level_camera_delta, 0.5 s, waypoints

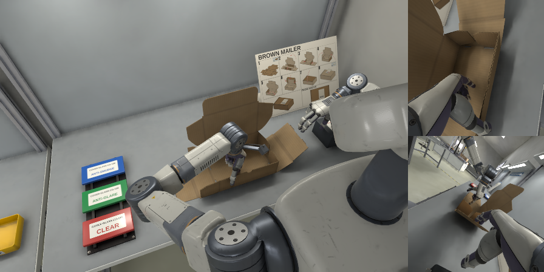R 396 764 726, -30 95 -11, -90 -32 -31, 91, tips 15 -7 124, 23 99 126, 6 100 125, -10 40 66, -21 39 60. L 77 829 555, -17 89 -41, -34 -45 -83, 63, tips 18 8 123, 16 -97 126, 6 -43 75, -10 -40 66, -21 -38 60. Base. Camera 868, -4 74 68, 100 5 0

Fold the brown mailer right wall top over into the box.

R494560498498500505458t499523500i501478500m500477500r499500500l501500499 L496512495495500502499t499500500i501501501m500500500r500500500l501500500 B500500500
